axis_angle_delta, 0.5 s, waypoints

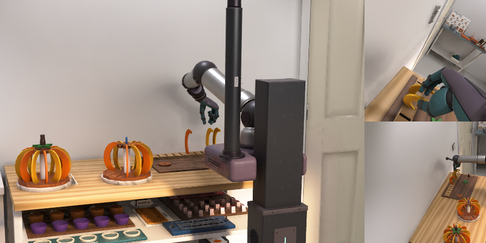R 776 -106 171, 18 1 -98, 4 -100 0, 15, tips 15 32 125, 24 61 126, 6 62 126, -10 40 66, -21 39 59. Base. Camera -1805 968 637, 93 -34 -17, -34 -94 0

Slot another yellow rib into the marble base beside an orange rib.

position: 0.3 -0.8 -4.2; rotation: 0.03 -0.09 -1.00 3.7; gripper: 1.4; thumb: 0.0 0.0 0.0; middle: 0.0 0.0 0.0; ring: 0.0 0.0 0.0; little: 0.0 0.0 0.0
base: 0.0 0.0 0.0
